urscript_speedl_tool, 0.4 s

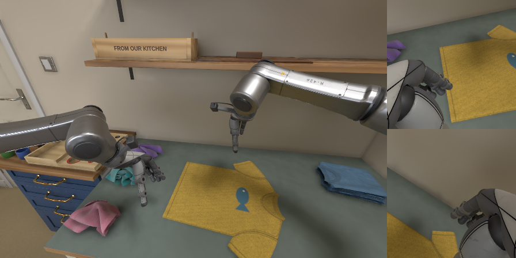R 151 326 509, 0 100 0, 25 0 97, 104, tips 9 -10 133, 25 112 135, 7 113 135, -11 113 131. L -119 389 341, 40 87 -29, -11 -27 -96, 104, tips 9 10 133, 25 -112 135, 6 -113 135, -11 -113 131. Base. Head 14 29. Camera 1373, 0 48 88, 100 0 0

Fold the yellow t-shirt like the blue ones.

speedl(in_tool([0.000, 0.000, 0.000, 0.00, 0.00, 0.00]), a=5) # right
rq_move(0) # right
set_thumb([0.000, 0.000, 0.000]) # right
set_index([0.000, 0.000, 0.000]) # right
set_middle([0.000, 0.000, 0.000]) # right
set_ring([0.000, 0.000, 0.000]) # right
speedl(in_tool([-0.091, -0.078, -0.071, 0.43, -0.82, 0.38]), a=5) # left
rq_move(0) # left
set_thumb([0.000, 0.000, 0.000]) # left
set_index([0.000, 0.000, 0.000]) # left
set_middle([0.000, 0.000, 0.000]) # left
set_ring([0.000, 0.000, 0.000]) # left
set_base([0.000, 0.000, 0.000])
set_head([0.00, 0.00])
